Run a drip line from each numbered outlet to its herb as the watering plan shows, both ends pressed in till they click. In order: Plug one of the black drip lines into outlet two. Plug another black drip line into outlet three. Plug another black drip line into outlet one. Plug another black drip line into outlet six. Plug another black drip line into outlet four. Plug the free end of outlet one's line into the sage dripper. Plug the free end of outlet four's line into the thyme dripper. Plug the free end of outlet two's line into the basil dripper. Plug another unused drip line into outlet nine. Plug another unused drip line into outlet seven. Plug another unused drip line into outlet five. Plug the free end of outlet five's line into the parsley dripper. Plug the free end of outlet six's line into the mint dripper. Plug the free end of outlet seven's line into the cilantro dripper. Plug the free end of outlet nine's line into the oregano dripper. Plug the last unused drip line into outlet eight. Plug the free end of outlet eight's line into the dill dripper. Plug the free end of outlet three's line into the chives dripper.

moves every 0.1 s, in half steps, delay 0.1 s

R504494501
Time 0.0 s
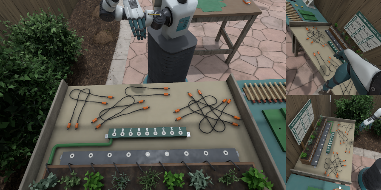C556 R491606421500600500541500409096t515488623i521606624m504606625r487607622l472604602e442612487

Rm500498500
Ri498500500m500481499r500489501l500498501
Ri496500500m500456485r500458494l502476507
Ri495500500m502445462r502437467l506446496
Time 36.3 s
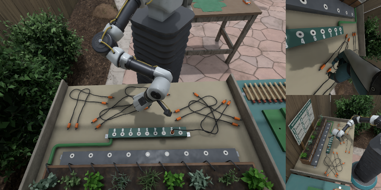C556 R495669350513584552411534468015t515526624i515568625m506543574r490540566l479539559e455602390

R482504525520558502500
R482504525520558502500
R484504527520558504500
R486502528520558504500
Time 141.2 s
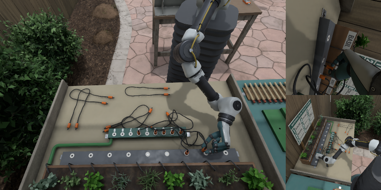C556 R564671293417544465539500408003t516533625i516558626m507545564r490543557l478541552e545610384

R500496500507500497500
R500498498511500494500
R500498498514500491500
R500500498514500491500
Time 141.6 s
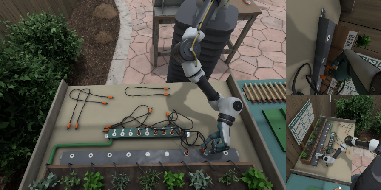C556 R563671292419548467540504408003t516533625i516558626m507545564r490543557l478541552e544608383

R500500500
R502504500
R502504502
R502502502
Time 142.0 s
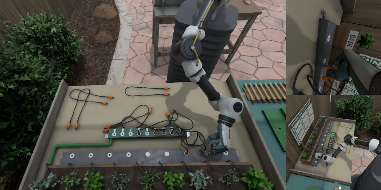C556 R563673292420552469540507409003t516533624i516558626m507545564r490543557l478541552e544605381

R502500502
R502502502
Rt501510497
R500504502t502512497i502489496
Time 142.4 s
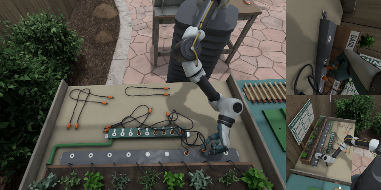C556 R563673292420552469540507408003t515533624i516558626m507545565r490543557l478541552e544606382

R500504502t502513497i502487496m500500499r500500499
R502506502t503514496i502485495l500500499
R501508504t504515495i503483494
R499510504t505516495i503481493m500500499l500501499
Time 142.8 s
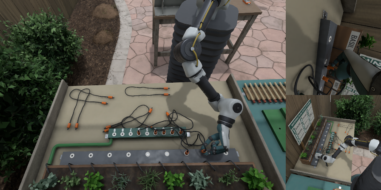C556 R564674292420552469540507409002t513535624i516559626m507545564r490543557l478541551e545607382

R499510504t506516495i503482493
R502504502t501510497
R503500503r500501499
R502498502t500500501i500500501m500499511r500498510l501497509
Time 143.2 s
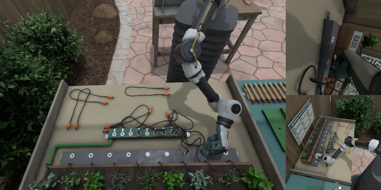C556 R563676292420552469540507408000t515540623i517550624m507545563r490543556l478542551e545610383

Rt500501501
Rt500502501
R503496503t500491500i499508500r500500502l500500502
R505494503t500489500i498513500
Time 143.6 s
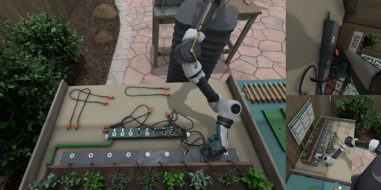C556 R563676292420552469540507408000t515540625i517552626m507544574r490541566l479539559e546610384

R512492502
R518488504i499507500
R525484505
R529480506
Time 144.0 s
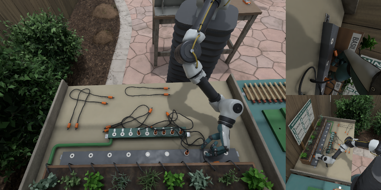C556 R565675293420552469540507408010t515529624i515564625m507544574r490541566l479539559e546610383

R529474506
R527470506
R523468507
R519470506
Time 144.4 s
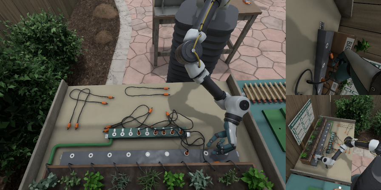C556 R571671294420552469540507409010t515529624i515564625m507544574r490541566l479539559e547609382

R515474505
R511480504
R509486504
hold
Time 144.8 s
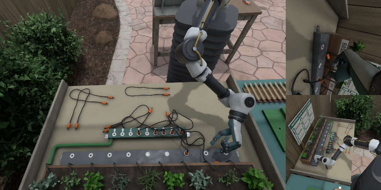C556 R573667294420552469540507409010t515529624i515564625m507544574r490541566l479539559e546606380

R502494502
hold
hold
R502484502t500498500i500502500
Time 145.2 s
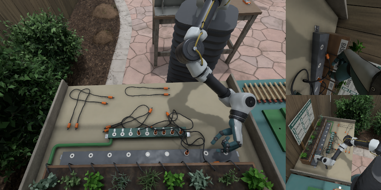C556 R574666294420552469540507408010t515529624i515564625m507544574r490541566l479539559e546605380

R502470502t500497500i500503500
R502460502498504498500i500503500
R501460506495508495500
R499466512484520486500
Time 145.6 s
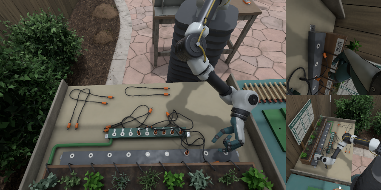C556 R574661295420553470538506408014t515526624i515567625m507544574r490541566l479539559e545598376

R499472514474530478500
R498474510469538471500
R495474505468540469500
R492476498468540467500
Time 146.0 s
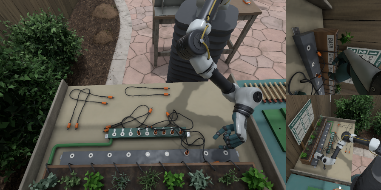C556 R573657296424561477518485403015t515526624i515567625m507544574r490541566l479539559e546593373

R491476494466540466500
R491476492466538466500
R491476492466538466500
R490476490468538467500
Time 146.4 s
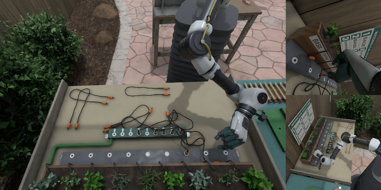C556 R572653295435573481485463408015t515526624i515567625m507544574r490541566l479539559e547594373

R490478490466538466500
R492478490466538466500
R490480492466538466500
R490480490466538466500
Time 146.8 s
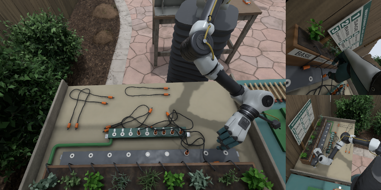C556 R571650292449583478452451427015t515526624i515567625m507544574r490541566l479539559e549593372

R490482488466538466500
R489486485467536464500
R489490485467536464500
R485494483465536464500
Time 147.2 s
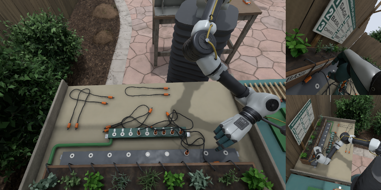C556 R569648289463588470425453454015t515526624i515567625m507544574r490541566l479539559e551592370

R483504482467534462500
R477520481471528463500
R474536486476520470500
R476552499485512483500
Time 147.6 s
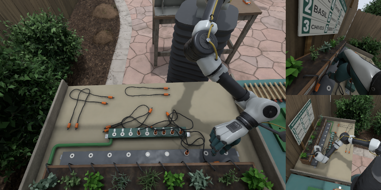C556 R566652284478588457407468482015t515526624i515567625m507544574r490541566l479539559e552592370

R479556510495504495500
R485548511
R492530509
R497512505
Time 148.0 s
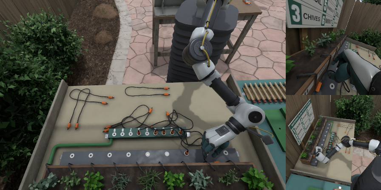C556 R562662284481587455405472486015t515526624i515567625m507544574r490541566l479539559e553603374

R499502504
hold
hold
hold
R497502505
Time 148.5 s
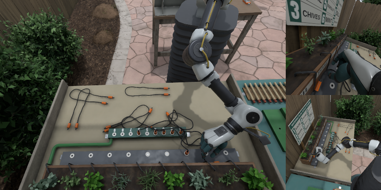C556 R562664284481587454405472486015t515526624i515567625m507544574r490541566l479539559e553605375

R494512507
R492518509
R492520509t500506500i500496500
R492514507500498500500
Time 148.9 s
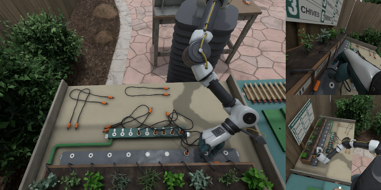C556 R560667285481587455405472486015t515526624i515567625m507544574r490541566l479539559e553607377

R494510507t500506500i500496500
R497502503t500505500i500495500
Rt500504500i500495500
R502496502t500504500i500495500
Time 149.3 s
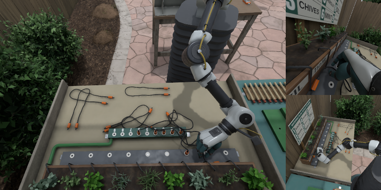C556 R559670286481587455405472485004t515533625i515562625m507544574r490541566l479539559e553609378

Rt500505500i500495500
Rt500505500i501495500
Rt500505500i501495500
Rt500505500i501494500
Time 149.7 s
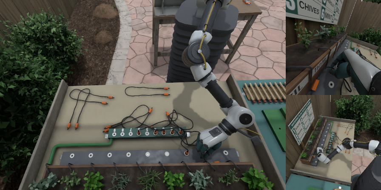C556 R559670286481587455405472485000t515538625i516556626m507544574r490541566l479539559e553609378

Rt500507499i501494499
Rt500508499i501493498
Rt500507499i500496499
Rt500507497i501492497
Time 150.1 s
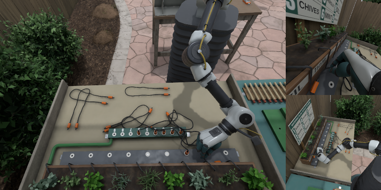C556 R559670286481587455405472485000t515540626i516555627m507544574r490541566l479539559e553609378

Rt501512495i502486495m500500497r500500497l500500498
Rt502515494i503483494l501500497
Rm500500497r500500497
R501494504m500500497r500500497l501501497
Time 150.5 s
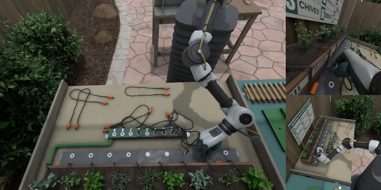C556 R559670286481587455405472485000t515539625i516554626m507544571r490541563l479539557e553609378

R502494509m500500497r500500497
R505492515500498500500m500500497l500500498
R505492524500496502500m500500497r500500497l500500498
R508490530500496502500m500500497l500500498
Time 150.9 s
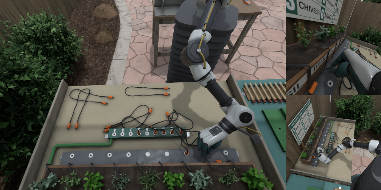C556 R560669287482587454405472484000t515539625i516553626m507544568r490541560l479540555e552607378

R511492535500494500500m500500497r500501497l500501498
R518490539500494500500m500500497l500501498
R526490542502492502500
R536492542502492502500m500501498r499501499l500501499
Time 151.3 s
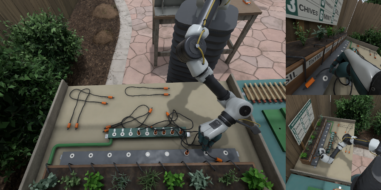C556 R562668294483587453406471481000t515539625i516553626m507544564r490541557l479541552e546601377

R544492542502490502500
R552496544500490502500r500501499
R559498541500488502500r500501499
R561504542500488502500
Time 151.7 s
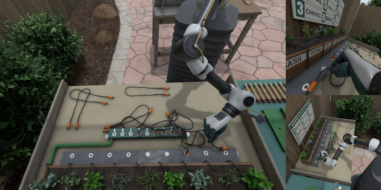C556 R571668302485586452408469474000t515539625i516553626m507545563r490542556l478542551e544601378

R560508543502488502500
R557512549500488502500
R550514552500488502500
R542518554500488502500
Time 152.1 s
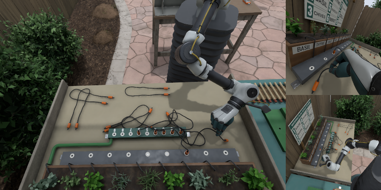C556 R583670312488586451411468466000t515539625i516553626m507545563r490543556l478542551e547614386

R535522555500488502500
R529524557500488502500
R525524556500488502500
R521522554500490502500
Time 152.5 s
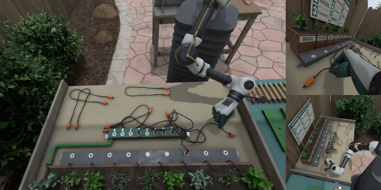C556 R589675323490586450415467459000t515539625i516553626m507545563r490543556l478542551e549625396

R518522551500492502500
R515520546500492502500
R510518541500492502500
R509514533500494500500
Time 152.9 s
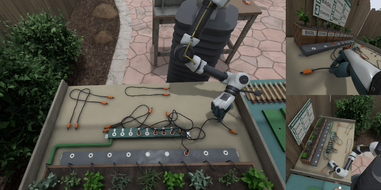C556 R592679332492586450418466454000t515539625i516553626m507545563r490543556l478542551e550632407

R508512528500496500500
R506508520500496500500
R503504513
R503500507t501511496i502490496m500499502r500500501l500500501
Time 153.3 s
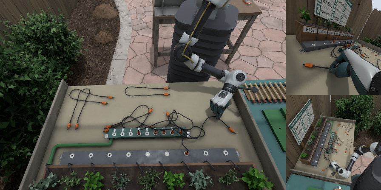C556 R593682337494586449420466452000t515539625i516553626m507545563r490543556l478542551e549634413

Rt500499498i500502499m500499506r500499504l501499504
Rt500489499i499513499m500498508r500498508l501498507
Rt499486499i498514499m500499508r500499505
Rt500486500i498514499m500498504l500499504
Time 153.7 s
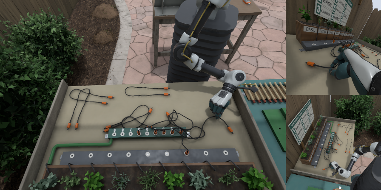C556 R593682338494586449420466451002t515534624i516560625m507543570r490541562l479540556e549634414

Rt500494500i499506500m499500502r500500502
Ri500501500m499501502l500500502
Rt500501500r500500502
Rr500500502
R504496501
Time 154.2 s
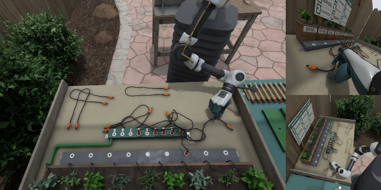C556 R593682338494586450420466452016t515525624i515569625m506543574r490541565l479539560e549634414

R504490501r500499501
R504484501
R502476502
R502472502
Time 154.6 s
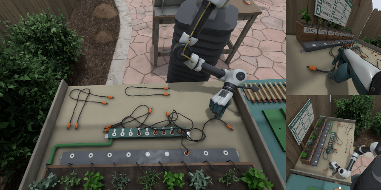C556 R594680338494586450420466451015t515526624i515569625m506543574r490540566l479539560e549634413

R502470502
R502472500
R502480500
hold
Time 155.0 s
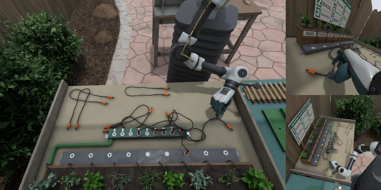C556 R593675338494586450420466451015t515526624i515569625m506543574r490540566l479539560e547632411

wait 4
R504498499
hold
hold
hold
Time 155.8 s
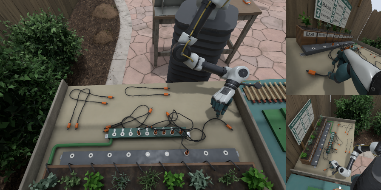C556 R594675337494586450420466452015t515526624i515569625m506543574r490540566l479539560e547631410

R502484502
R502468502502500500500
R508452502503494507500
R515448505503490513500
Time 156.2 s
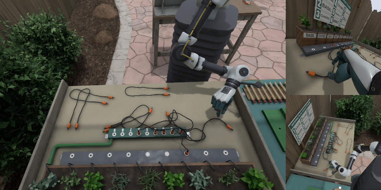C556 R593672337494586450419466451015t515526624i515569625m506543574r490540566l479539560e546630408

R527456510506482522500
R536466512508476530500
R540476515511472537500
R544480515510470539500
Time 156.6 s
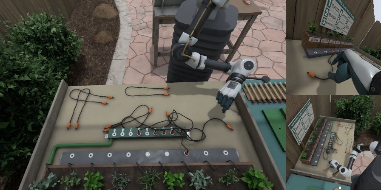C556 R597664339488587452431458441015t515526624i515569625m506543574r490540566l479539560e547631408

R540484515509472537500
R534486513505476532500
R528490512505482526500
R523494509502488519500
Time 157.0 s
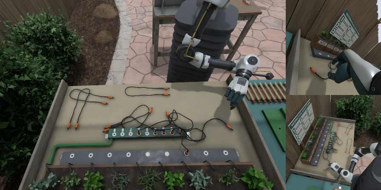C556 R604661342474585454456447428015t515526624i515569625m506543574r490540566l479539560e554637414

R513498505502494511500
hold
hold
hold
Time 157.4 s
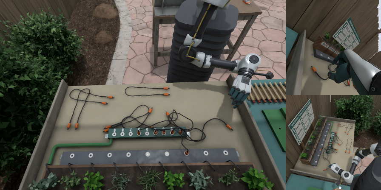C556 R607660343469583454464445425015t515526624i515569625m506543574r490540566l479539560e557639416

hold
B496497494
B488492484
B479488473
R492496500 B472484463
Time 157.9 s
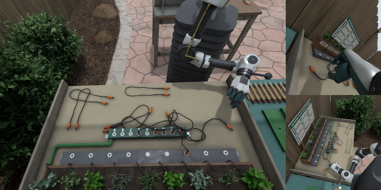C556 R603660342468583454463445425015t515526624i515569625m506543574r490540566l479539560e553639417

B468481457
B465479453
B464478452
B466480455
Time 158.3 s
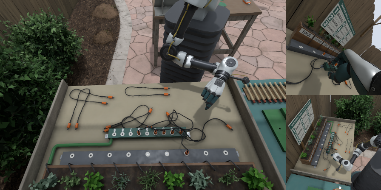C556 R568660342463583459454445430015t515526624i515569625m506543574r490540566l479539560e530639421

B471483461
B477486468
B485490479
B493496490
